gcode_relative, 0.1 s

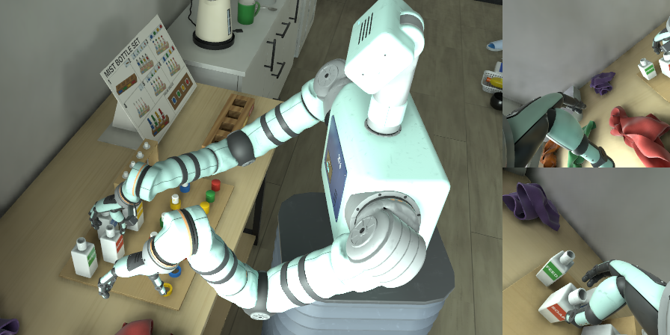R 570 -96 922, 0 0 -100, 96 -30 0, 52, tips 13 7 105, 20 72 106, 5 72 105. L 455 215 1103, 0 0 -100, -100 0 0, 81, tips 13 10 103, 18 -89 104, 3 -89 105. Base. Camera 318 801 1926, -7 -75 -66, -100 2 7

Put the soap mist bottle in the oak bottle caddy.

T1 G91 G1 X-0.3 Y-0.5 Z-8.6
